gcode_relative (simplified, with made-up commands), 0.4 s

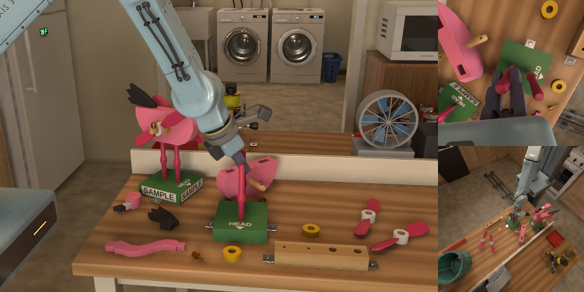R 548 312 137, 43 26 -86, 50 -87 -1, 11. Base. Camera 596 -534 518, -11 92 -37, 99 11 -1

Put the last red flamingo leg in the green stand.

G91 G1 X0.1 Y-0.3 Z-9.4 A0.0 B0.0 C0.0 S0.0
